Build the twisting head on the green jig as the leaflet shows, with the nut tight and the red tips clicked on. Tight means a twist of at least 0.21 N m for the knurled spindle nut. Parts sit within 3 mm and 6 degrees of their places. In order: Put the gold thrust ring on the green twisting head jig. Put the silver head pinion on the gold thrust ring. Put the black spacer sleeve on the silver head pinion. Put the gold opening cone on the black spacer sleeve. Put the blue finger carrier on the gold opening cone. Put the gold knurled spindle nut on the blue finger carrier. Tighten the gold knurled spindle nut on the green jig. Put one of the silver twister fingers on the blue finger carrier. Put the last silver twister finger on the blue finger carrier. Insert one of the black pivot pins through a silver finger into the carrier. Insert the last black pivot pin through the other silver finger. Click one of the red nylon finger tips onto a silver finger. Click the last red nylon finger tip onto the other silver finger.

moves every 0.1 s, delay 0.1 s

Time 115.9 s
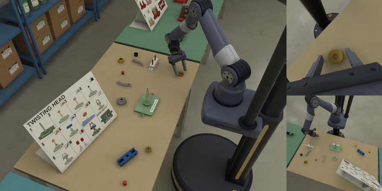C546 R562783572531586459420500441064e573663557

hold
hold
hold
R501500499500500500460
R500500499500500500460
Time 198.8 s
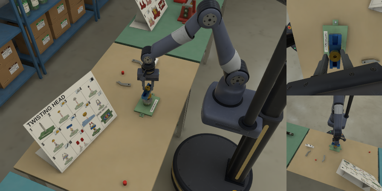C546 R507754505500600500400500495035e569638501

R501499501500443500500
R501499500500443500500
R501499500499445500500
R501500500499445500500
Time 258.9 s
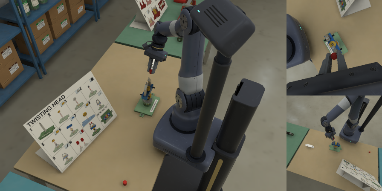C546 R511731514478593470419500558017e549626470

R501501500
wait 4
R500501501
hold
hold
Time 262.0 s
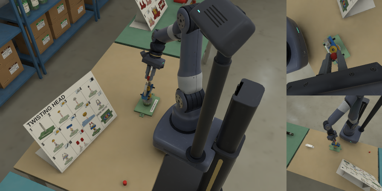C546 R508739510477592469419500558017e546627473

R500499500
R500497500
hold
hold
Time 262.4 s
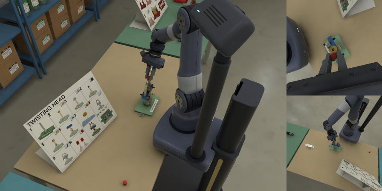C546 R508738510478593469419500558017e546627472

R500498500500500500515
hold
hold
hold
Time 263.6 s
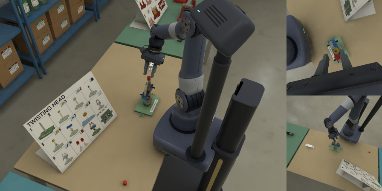C546 R506731505481593470414498550032e550625465

R481520445505481499500
R483522444505478500500
R484523444504477500500
R485523444503476499500
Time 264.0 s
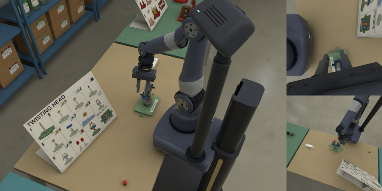C546 R498740481491596473402497522032e550625459

R485522445503475499500
R486522444502474499500
R487521443501473499500
R487521442500473498500
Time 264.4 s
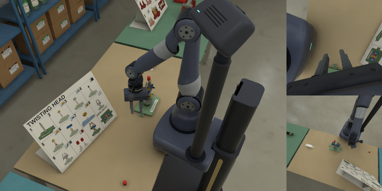C546 R492749456503597476401499484032e542625459

R487521441499473498500
R489520442498473498500
R490520441498473497500
R490519439497474497500
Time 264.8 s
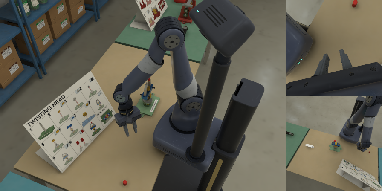C546 R486758431516597480416503446032e524630452

R490519439496475497500
R492518440495477497500
R493518439495479497500
R495518442495482497500
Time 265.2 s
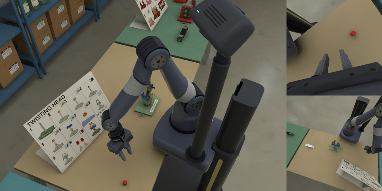C546 R482766404527595484441504419032e509639436

R496519449495484497500
R498520464496489498500
R500518481497494499500
R500511493498497500500
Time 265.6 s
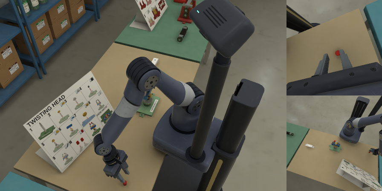C546 R481775385534593486459501409032e502650421

hold
hold
hold
hold
R499509501500500500508
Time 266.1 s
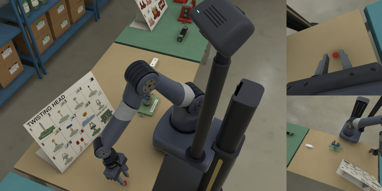C546 R481776384534593485460500408032e500652419

R498518501
R498520501
R500515501
R501509501
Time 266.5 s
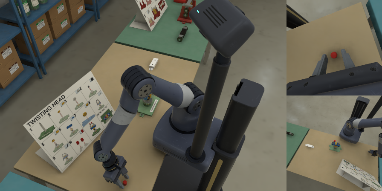C546 R480783384535593485461500408040e497656417

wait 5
R501499501
hold
R501499501
hold
hold
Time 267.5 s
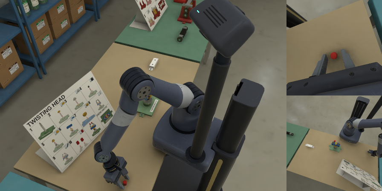C546 R480785384534593485460500408040e496657416

R501500501500500500460
hold
hold
hold
hold
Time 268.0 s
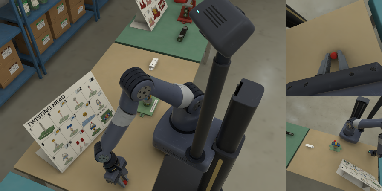C546 R480785384534593485460500408018e496658416

hold
R500496500
R500490500
R501484505501503500500
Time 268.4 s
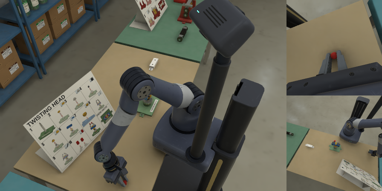C546 R480784384534593485460500408017e496657417

R501478513502507501500
R502475527505513502500
R504476544508520503500
R506478555509526504500
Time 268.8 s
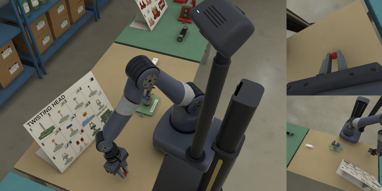C546 R481774393530594486447504415017e501649423

R508479558509530504500
R510479559509533505500
R510479559509535505500
R511478558508537505500
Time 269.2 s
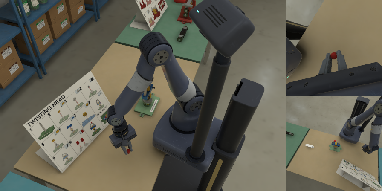C546 R484765418517598486414508449017e512637439

R512478557506538506500
R513477557505540507500
R513476558503541507500
R514475557501541506500
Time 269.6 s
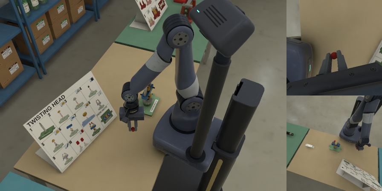C546 R489756442500599488400501506017e532627452

R514474556500541506500
R514475552499538506500
R514477548498534506500
R514477547496532506500
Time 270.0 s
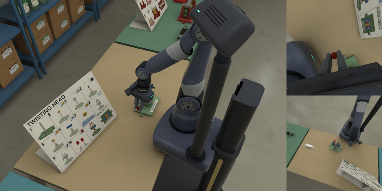C546 R495745466484598490420493560017e556624455

R514477546495530505500
R514478544495527505500
R515478544495525505500
R516480544495523504500
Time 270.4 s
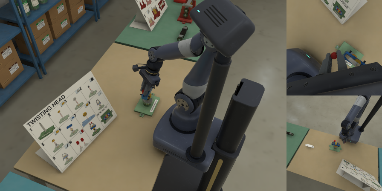C546 R502735485471595492454494589017e565626445

R516484543495521504500
R514492536495516503500
R510502523497510502500
R505506512498505501500
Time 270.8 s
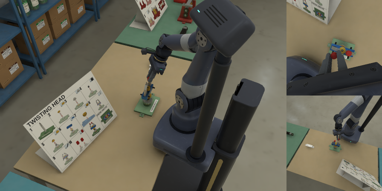C546 R509730501464593493480499598017e560625444

R502504504
R500501502500501500500
hold
R500500500
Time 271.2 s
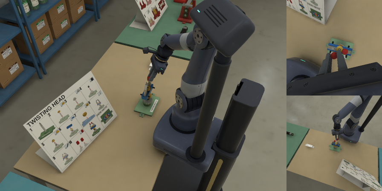C546 R509732503463593494483500599017e558625447

R497500499
R492500498500500501500
R489501498
R491501499
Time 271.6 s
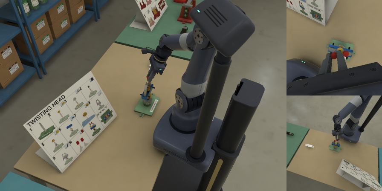C546 R507732502463593494483500599017e558625447

R494502500
R497505500
R500507500
R501507500
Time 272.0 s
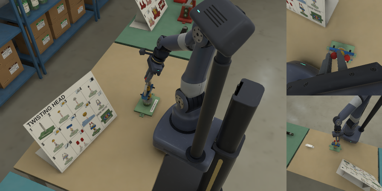C546 R505733502463592493483500599017e558625449

R500507500
R500509500
R500510501
R501511500
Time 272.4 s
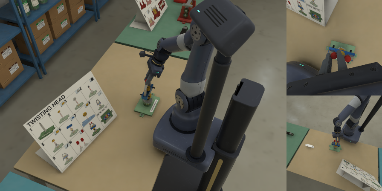C546 R505737502462592494483500599017e556624452

R501510500
hold
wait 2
R500503499
R500501499
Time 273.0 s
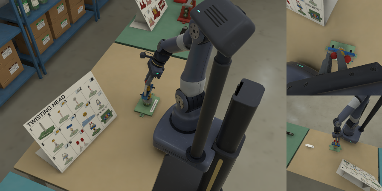C546 R505738502462592494483500599017e555624454

R500499499
R500497500
hold
hold
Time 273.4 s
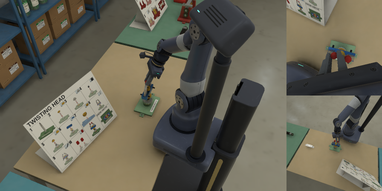C546 R505738502463592493483500599017e556625453

R500498501500500500512
hold
hold
hold
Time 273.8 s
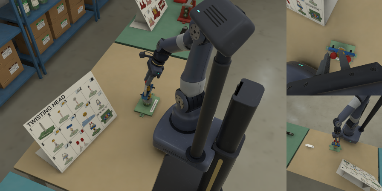C546 R505737502463593493483500599029e556624453

R501499500
R503493500
R506486501
R506479500
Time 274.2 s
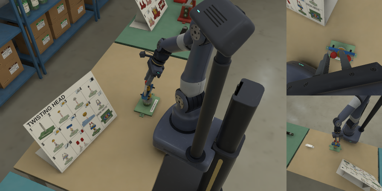C546 R505736502463593493483500599029e556625451

R503476497
R492479489
R480485480
R475484477
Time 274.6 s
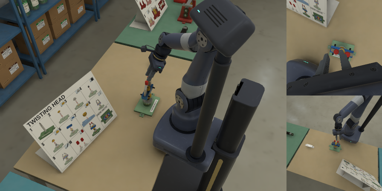C546 R506727500463593494484500599029e561626442

R476481477
R483487483
R491495491
hold
